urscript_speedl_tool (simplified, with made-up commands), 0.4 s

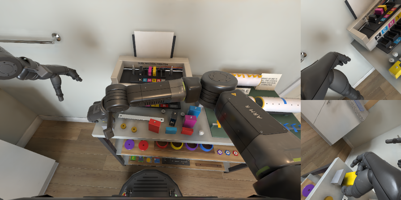R -203 479 260, 1 98 21, -100 0 1, 39, tips 15 10 124, 15 84 125, 6 44 74, -10 40 66, -21 39 59. L -338 369 358, 0 100 0, -25 0 -97, 96, tips 15 12 123, 21 -106 124, 4 -106 125, -13 -107 122, -28 -104 102. Base. Head 0 50. Camera 562, 0 78 62, 100 0 0

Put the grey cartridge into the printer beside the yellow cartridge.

right: speedl(in_tool([0.008, 0.001, 0.051, 0.00, 0.00, 0.02]), a=5)
right: rq_move(151)
right: set_thumb([0.000, 0.000, 0.000])
right: set_index([0.000, 0.000, 0.000])
right: set_middle([0.000, 0.000, 0.000])
right: set_ring([0.000, 0.000, 0.000])
right: set_little([0.000, 0.000, 0.000])
left: speedl(in_tool([0.000, 0.000, 0.000, 0.00, 0.00, 0.00]), a=5)
left: rq_move(0)
left: set_thumb([0.000, 0.000, 0.000])
left: set_index([0.000, 0.000, 0.000])
left: set_middle([0.000, 0.000, 0.000])
left: set_ring([0.000, 0.000, 0.000])
left: set_little([0.000, 0.000, 0.000])
set_base([0.000, 0.000, 0.000])
set_head([0.00, 0.00])
